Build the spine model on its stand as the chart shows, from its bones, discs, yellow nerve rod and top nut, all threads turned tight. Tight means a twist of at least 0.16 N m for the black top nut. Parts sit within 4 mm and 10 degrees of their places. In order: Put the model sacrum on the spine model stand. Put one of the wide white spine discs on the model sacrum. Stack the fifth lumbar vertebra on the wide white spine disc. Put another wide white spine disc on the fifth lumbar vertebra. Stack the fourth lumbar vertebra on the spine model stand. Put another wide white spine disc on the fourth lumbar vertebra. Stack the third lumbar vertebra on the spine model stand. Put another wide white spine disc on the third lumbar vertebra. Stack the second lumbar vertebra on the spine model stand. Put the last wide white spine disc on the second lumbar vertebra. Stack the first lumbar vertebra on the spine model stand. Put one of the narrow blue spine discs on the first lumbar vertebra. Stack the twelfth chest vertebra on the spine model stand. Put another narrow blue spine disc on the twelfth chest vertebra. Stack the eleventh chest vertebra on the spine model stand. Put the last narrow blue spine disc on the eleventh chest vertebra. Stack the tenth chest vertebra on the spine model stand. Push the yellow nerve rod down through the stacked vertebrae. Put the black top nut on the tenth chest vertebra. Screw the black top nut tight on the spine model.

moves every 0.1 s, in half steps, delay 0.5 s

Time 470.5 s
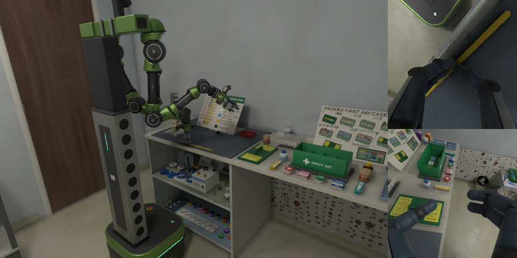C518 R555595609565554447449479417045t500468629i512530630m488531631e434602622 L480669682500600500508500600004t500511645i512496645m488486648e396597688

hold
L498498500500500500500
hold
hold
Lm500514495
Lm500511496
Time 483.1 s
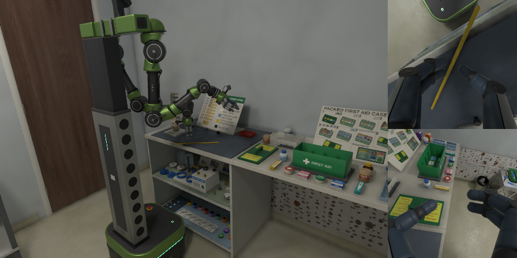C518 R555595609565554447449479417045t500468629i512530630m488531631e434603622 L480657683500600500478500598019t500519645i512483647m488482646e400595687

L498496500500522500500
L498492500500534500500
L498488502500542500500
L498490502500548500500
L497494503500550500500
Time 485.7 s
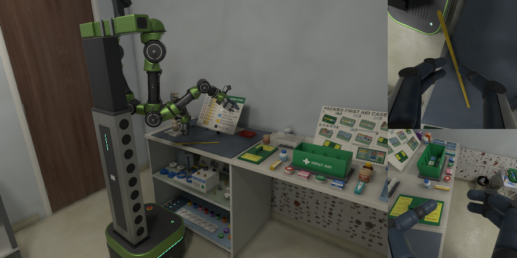C518 R555595609565554447449479417045t500468629i512530630m488531631e434603622 L478654685501600500544499590019t500519645i512483647m488482646e385601691

L460526503500482498500
L478530501500490500500
hold
hold
hold
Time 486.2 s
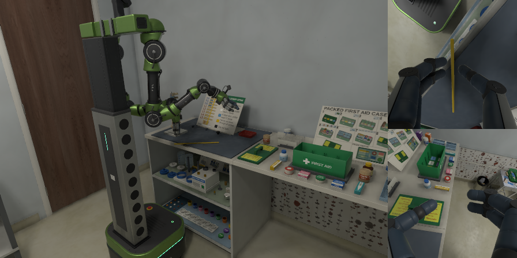C518 R555595609565554447449479417045t500468629i512530630m488531631e434603622 L461652686505600500515499599019t500519645i512483647m488482646e374603694

hold
hold
L506518501
L514538499
L516556498
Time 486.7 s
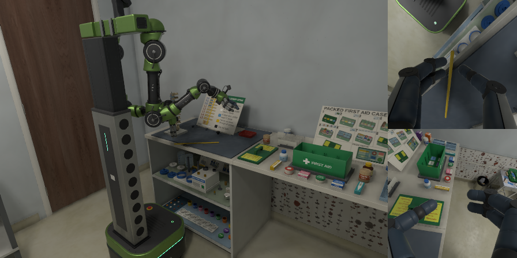C518 R555595609565554447449479417045t500468629i512530630m488531631e434603622 L456656687505600500506499600019t500519645i512483647m488482646e370603695

L512562499
L506556501
L502546500
L498534500
L496524499
hold
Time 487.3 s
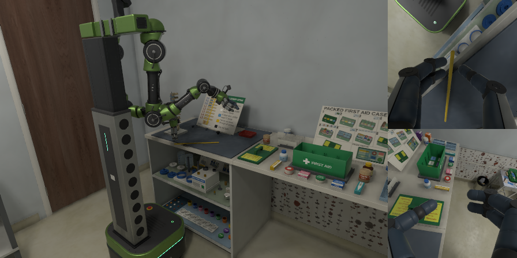C518 R554595609565554447449479417045t500468629i512530630m488531631e434603622 L458661687505600500506499600019t500519645i512483647m488482646e372603694

L498506498
L498502500
hold
hold
hold
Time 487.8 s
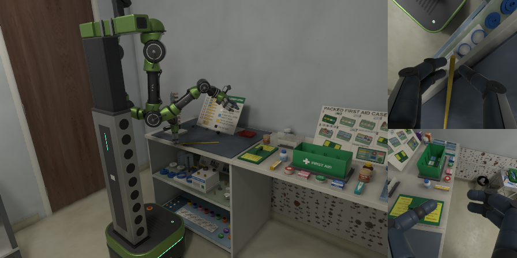C518 R555595609565554447449479417045t500468629i512530630m488531631e434603622 L459670687505600500506499600019t500519645i512483647m488482646e374603694

Lt500495500i500505500m500504500
hold
Lt500495500i500505500
Lt500495500i500505500m500504500
Lt500495500i500505500m500504501
Lt500495500i500505500
Lt500500499i500500499m500505500
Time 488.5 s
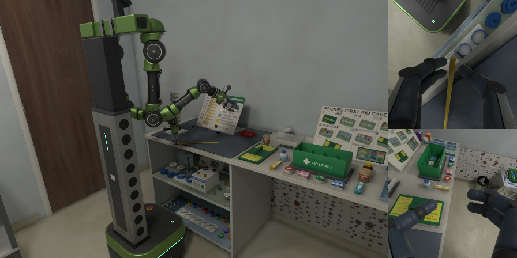C518 R555595609565554447449479417045t500468629i512530630m488531631e434603622 L459671687505600500506499600018t500518645i512483647m488483646e374603694

Lt500496498i500504498m500503498
Lt500489495i500509496m500508496
Lt500481491i500514494m500512494
Lt500480490i500515493m500514494
Lt500482491
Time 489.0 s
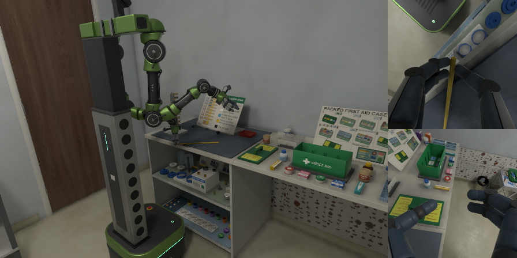C518 R555595609565554447449479417045t500468629i512530630m488531631e434603622 L459671687505600500506499600006t500512646i512489647m488488647e374603694

Li500516493
hold
hold
L498490500
L498478500
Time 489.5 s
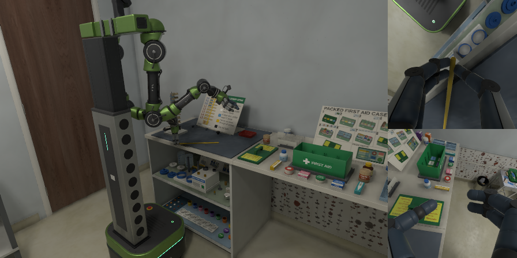C518 R555595609565554447449479417045t500468629i512530630m488531631e434603622 L459671687505600500506499600003t500510645i512490646m488489646e374603694

L502450502497498497500
L505426505494496493500
L515406513491488486500
L523398521485480479500
L527400529481474471500
L528406535480470467500
L527412537480470467500
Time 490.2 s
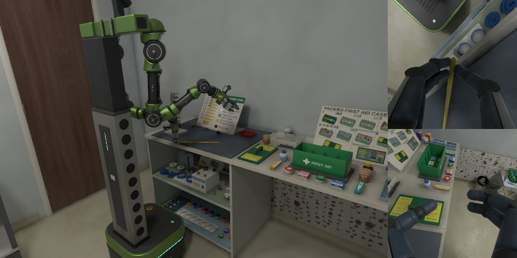C518 R555595609565554447449479417045t500468629i512530630m488531631e434603622 L460667687506600500506500600003t500510645i512490646m488489646e373603694

L525414539480470467500
L521414540480472466500
L520412543482472465500
L518412543482472465500
L516412544482472465500
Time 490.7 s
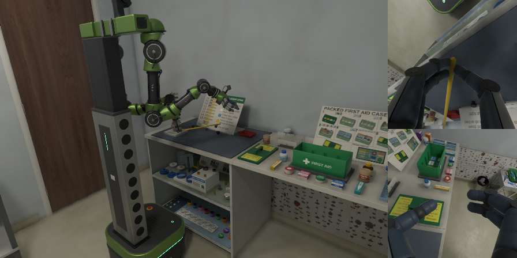C518 R555595609565554447449479417045t500468629i512530630m488531631e434603622 L466646692524597490491512599003t500510645i512490646m488489646e370603696

L514410544482472465500
L512410544483472463500i500515494m500515493
L510410545483472463500
L508412545483472463500
L508412547482474463500
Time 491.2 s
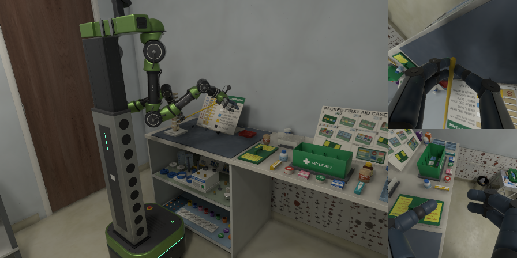C518 R555595609565554447449479417045t500468629i512530630m488531631e434603622 L471628700549586485476530592003t500510645i512490646m488489646e367603697

L510412545482474463500
L512412544481476461500
L514414544481476461500
L516414544481476461500
L516416546481476461500
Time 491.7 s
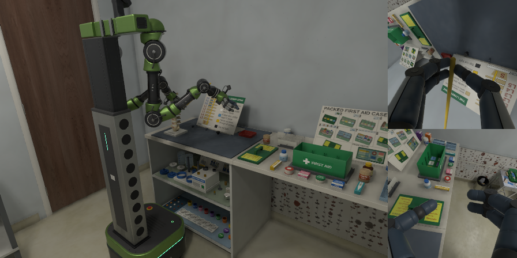C518 R555595609565554447449479417045t500468629i512530630m488531631e434603622 L475609710572568487469549582003t500510645i512490646m488489646e364603697

L518418545481476461500
L518418545482476463500
L518418545482476463500
L518416545481476461500
L516414546479476462500
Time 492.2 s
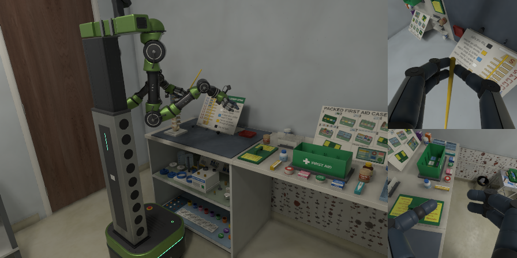C518 R554595609565554447449479417045t500468629i512530630m488531631e434603622 L478593719588547492471566569003t500510645i512490647m488489646e364603697

L514414546479476462500
L512412544479476462500
L510412545480476464500
L508412545480476464500
L507412548479478462500
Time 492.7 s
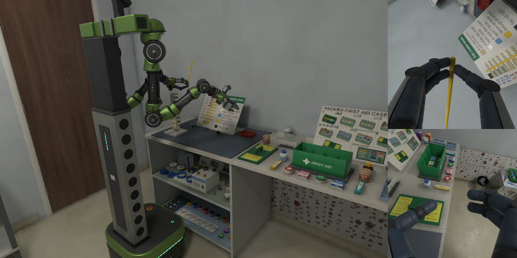C518 R555595609565554447449479417045t500468629i512530630m488531631e434603622 L483575728598522504480581554003t500510645i512490647m488490646e368603698

L505410548479478462500
L505410548479478462500
L505410548479478462500
L507412548479478462500
L506422544482482465500
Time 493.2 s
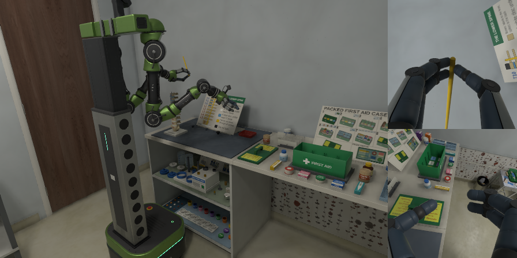C518 R555595609565554447449479417045t500468629i512530630m488531631e434603622 L486555740598495521497593537003t500510645i512490647m488490646e375603701

L506432538485484471500
L503456524490490482500
L499476513t500483492i500516492
hold
hold
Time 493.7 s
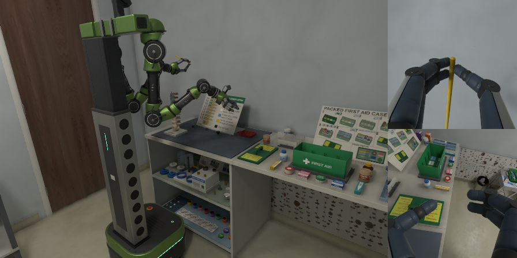C518 R554595609565554447449479417045t500468629i512530630m488531631e434603622 L488536750589474538518596523003t500510645i512490647m488490646e384601705

hold
hold
B499501503
B495505514
B488510528
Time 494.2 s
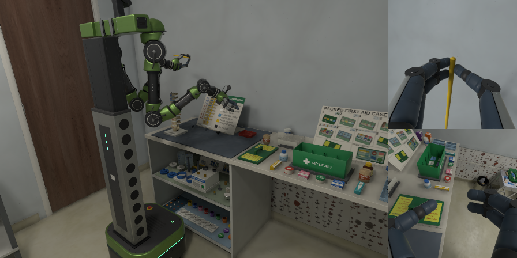C518 R555595609565554447449479417045t500468629i512530630m488531631e434603622 L489529755583468545527595519003t500510645i512490646m488490646e390599707

B482515542
B478518553
B474521562
B471523568
B470524572
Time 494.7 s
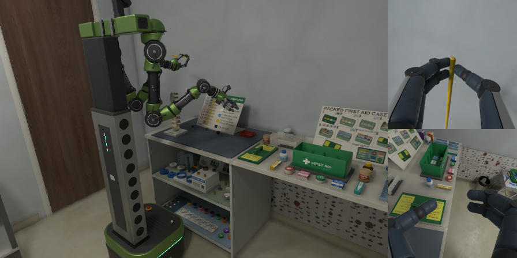C518 R555596613566555449451479415045t500468629i512530630m488531631e433603622 L485529757582468547526595520003t500510645i512490646m488490646e388599707

B470524571
B472522567
B475520560
B479517550
B485513538
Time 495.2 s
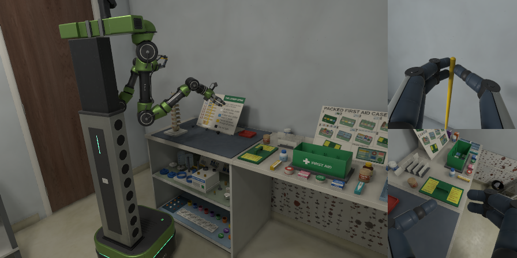C518 R541595643575554462469479407045t500468629i512530630m488531631e420602628 L444529771571468563522595524003t500510645i512490646m488490646e359599702

B491508525
B496504511
hold
hold
hold
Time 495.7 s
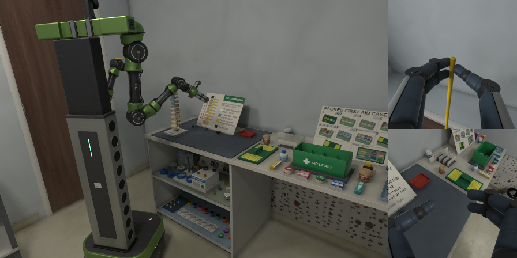C518 R518595675582554481491479403045t500468629i512530630m488531631e406603632 L394528775554467578516594529003t500510645i512490646m488490646e328599688

hold
hold
hold
hold
hold
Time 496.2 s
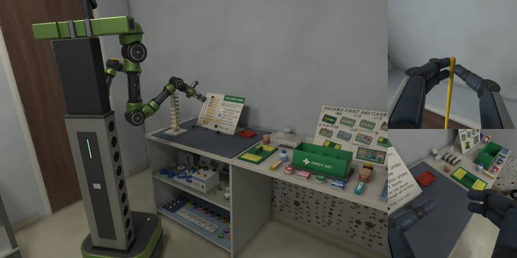C518 R515595681583554485496479402045t500468629i512530630m488531631e403603632 L386529776550468580514595529003t500510645i512490646m488490646e323599685

L505498497497502497500
L515496493494502493500
L528494488487504487500
L542490485481508480500
L558488483474510473500
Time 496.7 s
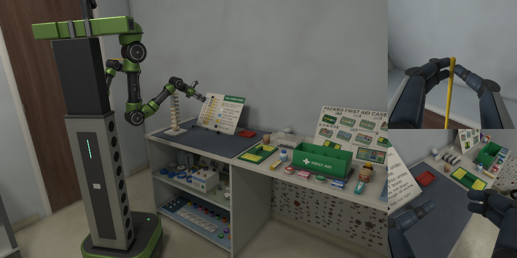C518 R514595680583554485496479402045t500468629i512530630m488531631e403603632 L385528775550468580514595529003t500510645i512490646m488490646e323599685

L566486483470512468500
L569484480470512466500
L569484480468512466500
L569484478468512466500
L570482476468512466500
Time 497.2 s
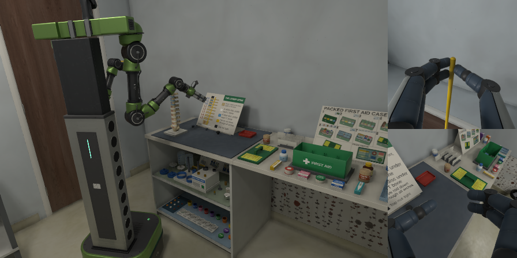C518 R514595680583554485496479402045t500468629i512530630m488531631e403603632 L391528774550470581523595521003t500510645i512490646m488490646e325598687

L570482476466512469500
L570484474466512469500
L568482475466512469500
L570484474466512469500
L568482473464512469500
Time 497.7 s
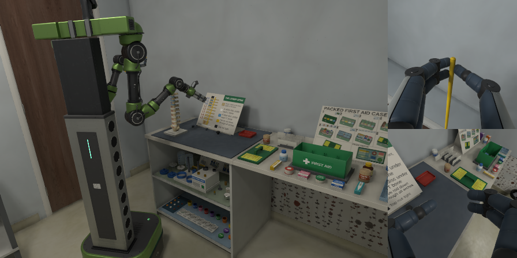C518 R514595681583554485496479402045t500468629i512530630m488531631e403603632 L406525770550477583546589497003t500510645i512490646m488490646e334594691

L570480472464512469500
L568478475464512469500
L568476475464512469500
L567474477466512469500
L566472475466512469500
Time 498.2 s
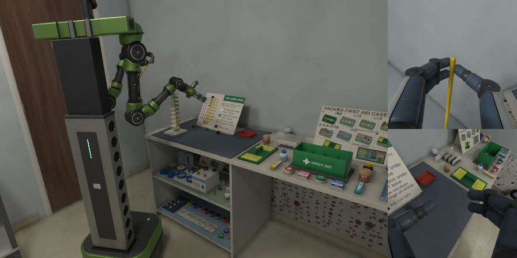C518 R514595680583554485496479402045t500468629i512530630m488531631e403603632 L421522765552486584564572472003t500510645i512490646m488490646e343590694

L566472475464512469500
L566470475464512469500
L564472475465512471500
L562476474465512471500
L556482475467510472500
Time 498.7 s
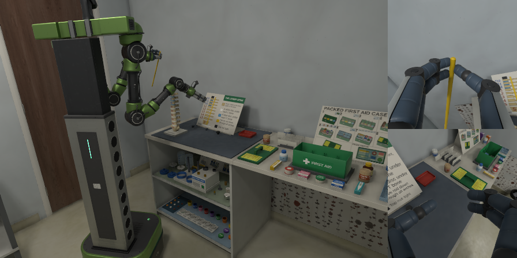C518 R514595680583554485496479402045t500468629i512530630m488531631e403603632 L435518761556495582573549453003t500510645i512490646m488490646e351585696

L550492477470510476500
L533502482480506484500
L518508490488504490500
L505508493
L499504496
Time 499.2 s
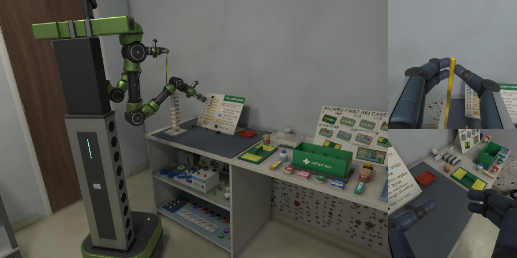C518 R514595680583554485496479402045t500468629i512530630m488531631e403603632 L450513755563504577576515437003t500510645i512490646m488490646e359579697

hold
hold
hold
hold
hold
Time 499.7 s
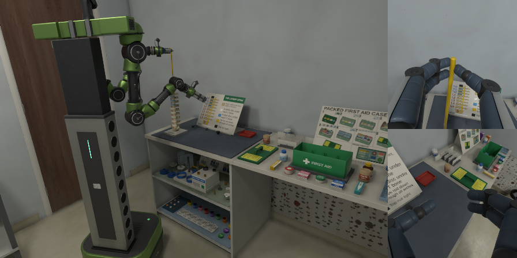C518 R514595680583554485496479402045t500468629i512530630m488531631e403603632 L457514753566507575575500434003t500510645i512490646m488490646e361578696

L493498497
Lt500484493i500516493
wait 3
L498500498
L498502498500500498500
L497504497
L495506497
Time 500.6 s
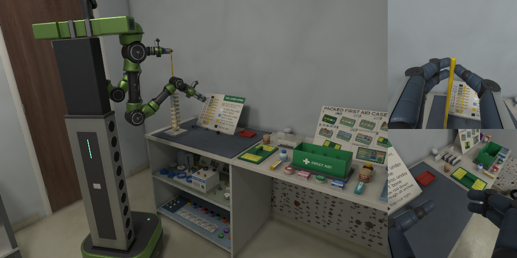C518 R514595680583554485496479402045t500468629i512530630m488531631e403603632 L456514753566507574575500433003t500510645i512490646m488490646e361578696

L495508497
L497510497
L498510498
L498512498
L496512499
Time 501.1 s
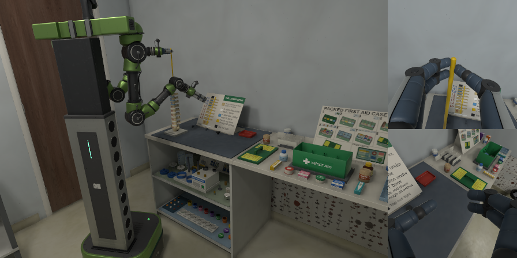C518 R514595680583554485496479402045t500468629i512530630m488531631e403603632 L457514753566507574575500433003t500510645i512491646m488490646e360578696

L495514497
L495512497
L497512497
L498512498
L498514498
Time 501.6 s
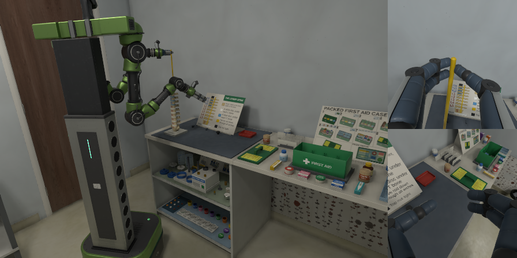C518 R514595680583554485496479402045t500468629i512530630m488531631e403603632 L457517753566507574575500433003t500510645i512491646m488490646e359580695

L498514498
L496512499
L495508497
hold
hold
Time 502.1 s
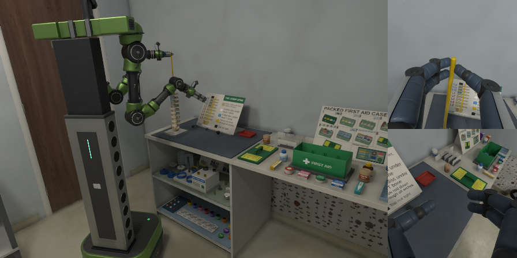C518 R514595680583554485496479402045t500468629i512530630m488531631e403603632 L456520753566507574575500433003t500510645i512491646m488490646e358581694

hold
L498508498
L498520498
L498534498
L496544499
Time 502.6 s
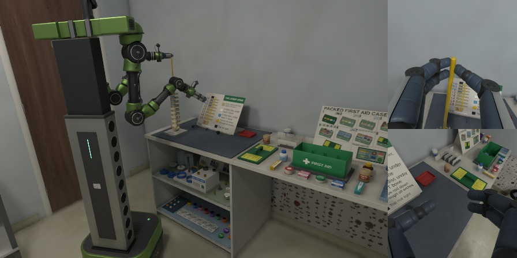C518 R514595680583554485496479402045t500468629i512530630m488531631e403603632 L456522753566507574575499433003t500510645i512491646m488490646e356582694

L495554497
L495560497
L497562497
L498564498
L498564498
L498566498
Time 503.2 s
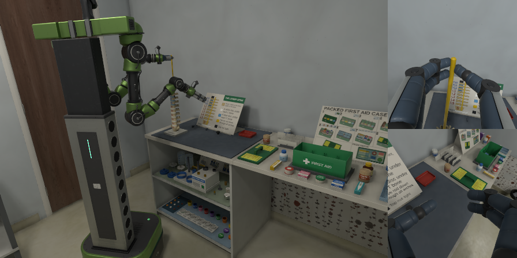C518 R514595680583554485496479402045t500468629i512530630m488531631e403603632 L456527753566507574575500433003t500510645i512491646m488490646e354585692

L498564498
L495562497
L495564497
L495564497
L498564498
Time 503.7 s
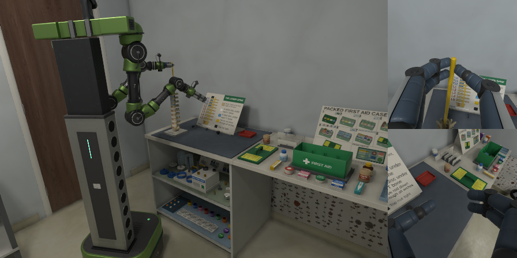C518 R514595680583554485496479402045t500468629i512530630m488531631e403603632 L456540753566507574575499433003t500510645i512491646m488490646e347590688

L498564498
L498564498498500500500
L498564498
L498564500
L498566500
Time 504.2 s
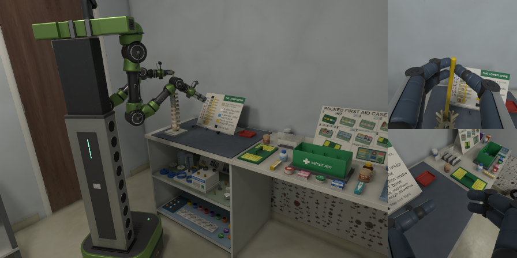C518 R514595680583554485496479402045t500468629i512530630m488531631e403603632 L456554753566507574575500433003t500510645i512491646m488490646e341593685

L498564500498500500500
L498564498
L498560498
L498556498
L498546498500500502500
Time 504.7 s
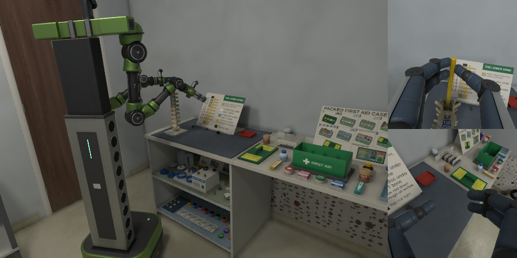C518 R514595680583554485496479402045t500468629i512530630m488531631e403603632 L457568753566508574575499433003t500510645i512491646m488490646e337596682

L498536498
L498526498
L498516498498500500500
L498508498
hold
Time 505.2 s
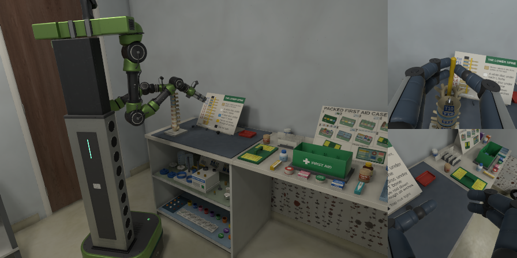C518 R514595680583554485496479402045t500468629i512530630m488531631e403603632 L457581753566509574575499433003t500510645i512491646m488490646e334597681

hold
hold
R505518513499494504500t500504500i500497500m500496500 Lt500487494i500511495m500511495
R513542532498490511500t500502500i500499500m500498500 Lt500495499i500504499m500504499
R522568554498484517500t500504499i500497499m500497499 Lt500501500i500499500m500499500
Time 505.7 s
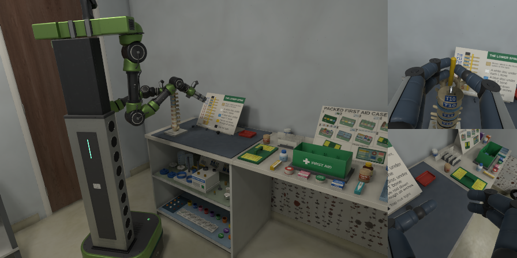C518 R514595680583554485496479402045t500468629i512530630m488531631e403603632 L457587753566510574575499433003t500510645i512491646m488490646e333597680

R528584570497478521500t500501500i500499500m500499500 Lt500502500i500498500m500498500
R530594577497476525500t500503499i500498499m500498499 Lt500503499i500497499m500497499
R530596579497474525500t500500501i500500501m500499500 Lt500504500i500496500m500496500
R530598577499474525500t500503500i500498500m500498500 L492494492t500506500i500494500m500494500
R530598577499474525500t500501500i500500501m500499500 L482488484m500496500
R530600577499474525500t500500501 L467468471503500497500m500497500
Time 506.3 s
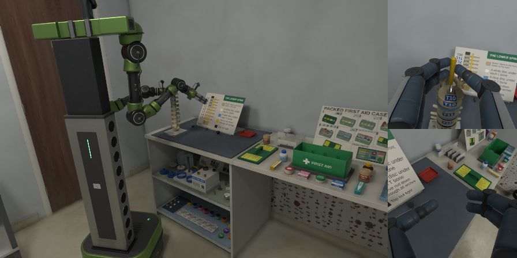C518 R516601685580558488502478402041t500470629i512529630m488528631e406603634 L457587753566510574575499433005t500511646i512490647m488489646e333597680

R530600577497474525500m500501500 L451442466505498495500m500499501
R528598580498474527500t500499500 L448412477508498490500
R527596582498472527500 L448390497510496488500
R524592579498472527500 L452378515511494485500
R522590573497474525500 L454372525513494485500
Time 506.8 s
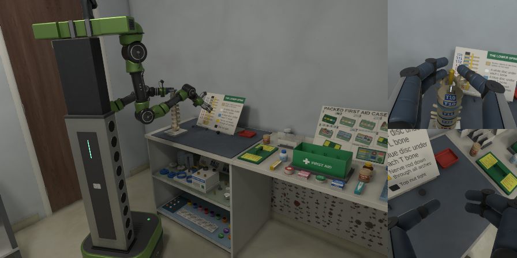C518 R523622702570571500523478405036t500473629i512527630m488526630e418603641 L456587752566510574575499433017t500518645i512484646m488483646e333598680

R522580554498482519500 L453372527515492482500
R520568536499488513500 L446372526516492482500
R514544517 L440376524516492482500
L433378521516492482500
R500504500 L426382517518490482500
